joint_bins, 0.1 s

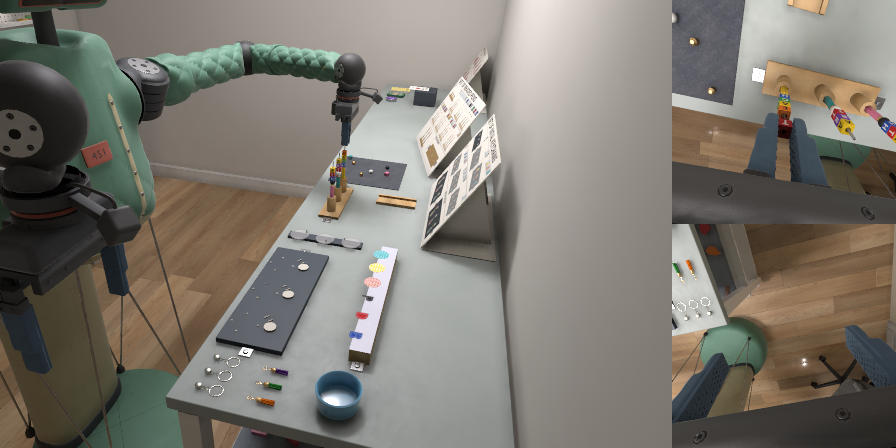R joints 18 109 -6 123 112 -91 30, 508 -538 1191, 0 0 -100, 0 -100 0, 110. L joints 68 87 -62 123 -87 95 36, 563 518 1039, 0 -1 -100, -1 -100 1, 12. Torso joints 656. Base. Camera 834 -859 1526, -18 86 -48, 97 23 4

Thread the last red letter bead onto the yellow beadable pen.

128 128 128 128 128 128 128 255 127 128 128 128 127 127 128 19 128 128 128 128
